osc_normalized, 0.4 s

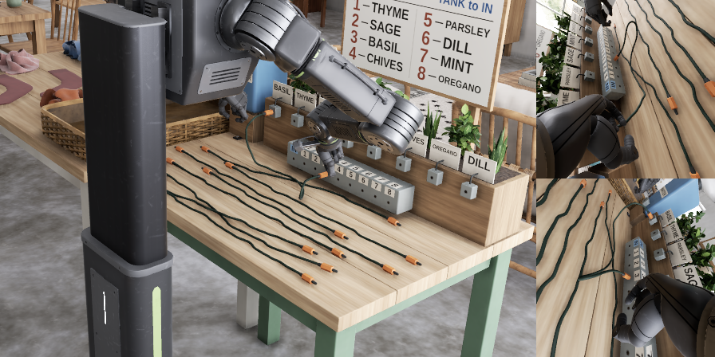R 453 -37 92, 23 -22 -95, 56 82 -6, 8, tips 14 24 91, 15 55 91, 5 36 62, -8 34 55, -18 33 50. L 453 356 123, 25 34 -91, -47 86 19, 9, tips 14 -24 91, 15 -55 92, 5 -36 63, -8 -33 56, -18 -33 50. Base. Camera -832 -1236 826, 61 68 -39, 75 -65 4

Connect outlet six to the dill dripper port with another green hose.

[0.023, -0.306, -0.050, 0.165, 0.041, -0.426, 0.79, 0.000, 0.000, 0.000, 0.000, 0.000, 0.000, 0.000, 0.000, 0.000, 0.000, 0.000, 0.000, 0.000, 0.000, 0.000, -0.009, 0.033, -0.136, -0.030, -0.066, 0.400, 0.78, 0.000, 0.000, 0.000, 0.000, 0.000, 0.000, 0.000, 0.000, 0.000, 0.000, 0.000, 0.000, 0.000, 0.000, 0.000, 0.000, 0.000, 0.000]
